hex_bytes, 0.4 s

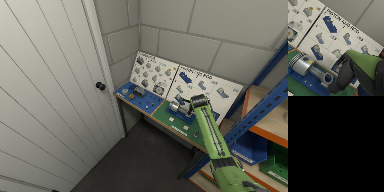R 321 590 494, 2 99 10, 59 -9 80, 50, tips 15 3 124, 15 93 125, 6 43 74, -10 40 66. Base. Camera 703, 0 69 72, 100 0 0

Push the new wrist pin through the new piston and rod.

55D7E887261B5AA459BA98008BE802801736802800800800800800800800800800
